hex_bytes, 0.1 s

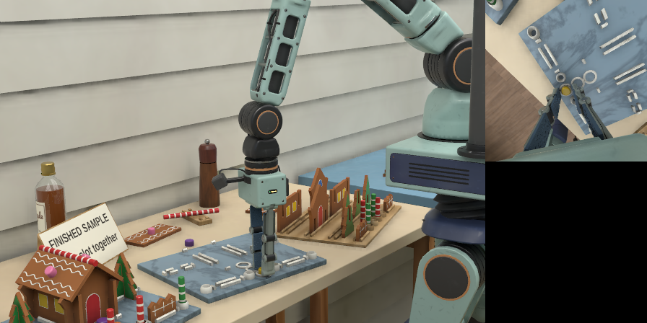R 27 510 1399, 0 100 0, -41 0 91, 28. Base. Camera 549, -1 22 98, 100 3 0

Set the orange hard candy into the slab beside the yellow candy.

80080179A800800800BE5800800800
